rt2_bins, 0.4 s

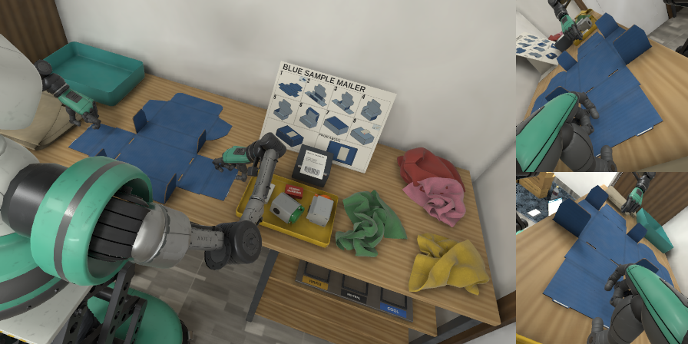R 507 -274 27, 0 8 -100, 8 99 8, 28, tips 16 17 107, 16 77 108, 7 43 75, -10 40 66, -22 39 59. L 518 262 26, 1 -8 -100, -4 100 -8, 29, tips 16 -17 107, 16 -77 107, 7 -44 74, -10 -40 66, -22 -39 60. Base. Camera -169 -460 854, 66 9 -75, 28 -95 14

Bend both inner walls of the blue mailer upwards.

0 128 127 103 128 128 130 180 128 128 128 128 128 128 128 128 128 128 128 128 128 128 128 126 130 102 128 128 128 178 128 128 128 128 128 128 128 128 128 128 128 128 128 128 128 128 128 128
